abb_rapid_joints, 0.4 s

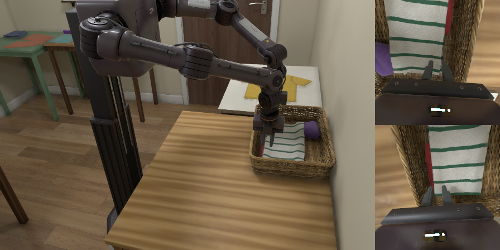R joints 76 -5 -113 37 -62 11 48, 577 5 87, 0 10 -100, 100 0 0, 22. L joints 80 25 -116 57 -56 12 37, 580 207 83, 0 -10 -99, -100 0 0, 22. Torso joints 823. Base. Camera 622 -994 820, -29 79 -54, 95 30 -8
T_ROB_R: MoveAbsJ [76.0,-5.3,-112.6,37.0,-61.5,11.4,47.8], vmax, fine, tool0;
T_ROB_R: g_MoveTo 21.8;
T_ROB_L: MoveAbsJ [80.1,25.2,-115.8,57.5,-55.9,12.4,36.9], vmax, fine, tool0;
T_ROB_L: g_MoveTo 21.9;
Set_torso [823.4];
Set_base [0.0,0.0,0.0];

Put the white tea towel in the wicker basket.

T_ROB_R: MoveAbsJ [74.2,-5.8,-113.3,35.7,-58.6,9.8,47.4], vmax, fine, tool0;
T_ROB_R: g_MoveTo 12.8;
T_ROB_L: MoveAbsJ [78.0,17.8,-117.1,49.9,-56.6,11.9,37.9], vmax, fine, tool0;
T_ROB_L: g_MoveTo 12.9;
